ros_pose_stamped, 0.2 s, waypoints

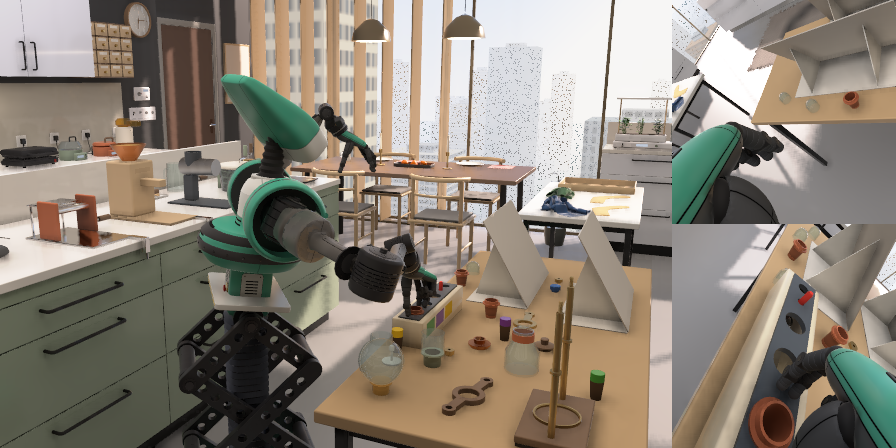R 417 -108 874, 4 -2 -100, 75 66 2, 64, tips 15 6 124, 24 85 125, 6 85 126, -10 39 64, -21 39 59. L 415 456 1176, 0 0 -100, -100 0 0, 96, tips 15 12 123, 21 -106 124, 4 -106 125, -13 -107 122, -28 -104 102. Base. Camera -206 -1675 1470, 24 95 -21, 97 -25 0
right_pose: {position: {x: 0.4173, y: -0.1075, z: 0.8738}, orientation: {x: 0.410, y: 0.912, z: 0.001, w: 0.023}}
right_gripper: {position: 0.0644}
right_thumb: {thumb_x: 0.0152, thumb_y: 0.0056, thumb_z: 0.1241}
right_index: {index_x: 0.0239, index_y: 0.0851, index_z: 0.1249}
right_middle: {middle_x: 0.0060, middle_y: 0.0850, middle_z: 0.1255}
right_ring: {ring_x: -0.0098, ring_y: 0.0391, ring_z: 0.0635}
right_little: {little_x: -0.0212, little_y: 0.0394, little_z: 0.0587}
left_pose: {position: {x: 0.4152, y: 0.4557, z: 1.1755}, orientation: {x: 0.707, y: -0.707, z: -0.001, w: 0.000}}
left_gripper: {position: 0.0960}
left_thumb: {thumb_x: 0.0150, thumb_y: 0.0120, thumb_z: 0.1231}
left_index: {index_x: 0.0211, index_y: -0.1057, index_z: 0.1242}
left_middle: {middle_x: 0.0040, middle_y: -0.1062, middle_z: 0.1253}
left_ring: {ring_x: -0.0126, ring_y: -0.1069, ring_z: 0.1215}
left_little: {little_x: -0.0281, little_y: -0.1044, little_z: 0.1022}
base: {forward: 0.0000, left: 0.0000, turn_left: 0.000}

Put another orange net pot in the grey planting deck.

right_pose: {position: {x: 0.4178, y: -0.1081, z: 0.8817}, orientation: {x: 0.410, y: 0.912, z: 0.001, w: 0.023}}
right_gripper: {position: 0.0622}
right_thumb: {thumb_x: 0.0147, thumb_y: 0.0078, thumb_z: 0.1241}
right_index: {index_x: 0.0238, index_y: 0.0850, index_z: 0.1249}
right_middle: {middle_x: 0.0060, middle_y: 0.0851, middle_z: 0.1255}
right_ring: {ring_x: -0.0098, ring_y: 0.0396, ring_z: 0.0655}
right_little: {little_x: -0.0208, little_y: 0.0395, little_z: 0.0590}
left_pose: {position: {x: 0.4151, y: 0.4556, z: 1.1755}, orientation: {x: 0.707, y: -0.707, z: -0.001, w: 0.000}}
